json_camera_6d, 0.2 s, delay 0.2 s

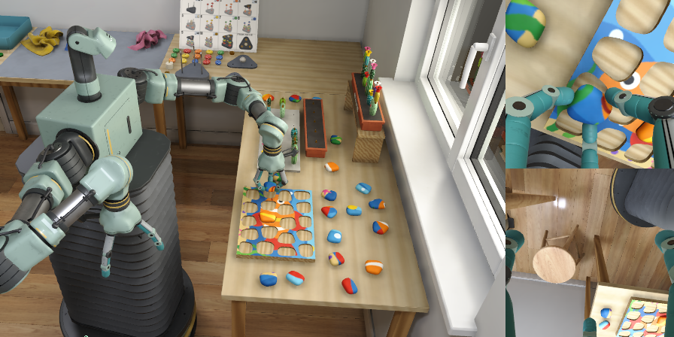R -311 196 1208, -2 78 63, 40 -57 72, 142, tips 0 -82 147, 71 41 147, -71 41 147. L 61 59 1713, -2 78 63, 83 36 -42, 38, tips 0 27 146, 23 -14 146, -24 -14 146. Base. Camera 1181, 2 -78 -63
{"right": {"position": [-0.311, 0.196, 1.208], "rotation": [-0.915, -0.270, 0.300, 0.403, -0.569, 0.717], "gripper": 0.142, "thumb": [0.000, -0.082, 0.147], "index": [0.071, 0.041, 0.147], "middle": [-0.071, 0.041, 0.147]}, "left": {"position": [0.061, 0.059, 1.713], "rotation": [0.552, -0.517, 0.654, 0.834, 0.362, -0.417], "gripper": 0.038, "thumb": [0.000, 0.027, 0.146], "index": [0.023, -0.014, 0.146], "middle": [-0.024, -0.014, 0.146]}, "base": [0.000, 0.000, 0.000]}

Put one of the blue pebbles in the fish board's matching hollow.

{"right": {"position": [-0.312, 0.195, 1.208], "rotation": [-0.915, -0.270, 0.300, 0.403, -0.569, 0.717], "gripper": 0.142, "thumb": [0.000, -0.082, 0.147], "index": [0.071, 0.041, 0.147], "middle": [-0.071, 0.041, 0.147]}, "left": {"position": [0.060, 0.067, 1.722], "rotation": [0.551, -0.516, 0.656, 0.834, 0.360, -0.417], "gripper": 0.023, "thumb": [0.000, 0.017, 0.142], "index": [0.011, -0.006, 0.141], "middle": [-0.011, -0.005, 0.141]}, "base": [0.000, 0.000, 0.000]}
